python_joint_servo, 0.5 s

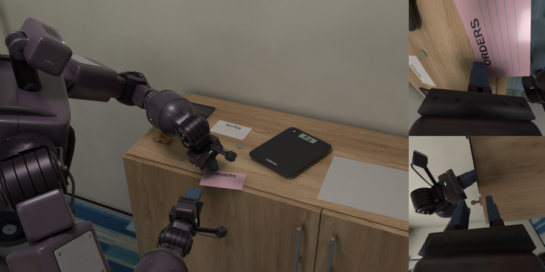R joints 23 36 -46 112 -140 0 -103, 506 -12 5, 56 83 -1, 0 -1 -100, 36. L joints 62 40 -59 110 -142 98 7, 596 104 14, 32 15 -94, -85 -39 -35, 0. Torso joints 178. Camera 232 -1045 940, 24 79 -56, 95 -32 -5
right.servo_j([0.400, 0.627, -0.800, 1.958, -2.447, -0.006, -1.790])
right.gripper.move(0.036)
left.servo_j([1.089, 0.707, -1.030, 1.916, -2.482, 1.703, 0.129])
left.gripper.move(0.000)
torso.move(0.178)

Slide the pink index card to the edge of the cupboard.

right.servo_j([0.478, 0.553, -0.814, 1.862, -2.444, 0.004, -1.790])
left.servo_j([1.168, 0.758, -1.041, 1.955, -2.380, 1.699, 0.130])
